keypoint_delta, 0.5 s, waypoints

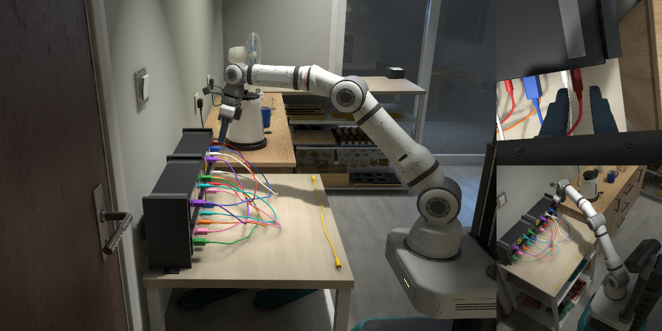R -94 455 1454, -25 97 3, 10 0 99, 22. Base. Camera 624, 0 36 93, 100 1 0

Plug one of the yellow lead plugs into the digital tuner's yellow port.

R636521488491500542535500524 B500500500
